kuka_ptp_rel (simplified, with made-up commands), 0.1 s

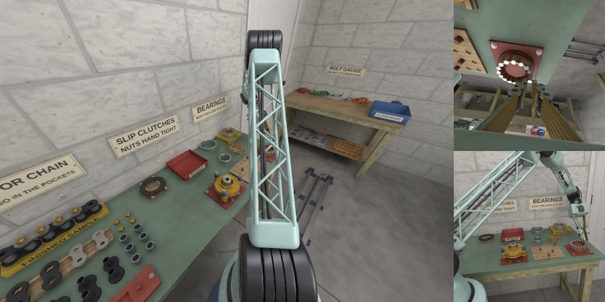R joints 53 52 80 -32 77 -38, 371 -728 86, -64 0 -77, 0 -100 0, 13. Torso joints 27. Base. Camera 36 144 670, 51 -61 -61, -76 -65 0

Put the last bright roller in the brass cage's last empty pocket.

PTP_REL {A1 0.03, A2 0.19, A3 0.09, A4 -0.06, A5 -0.25, A6 0.14}
GRIP(8.8)
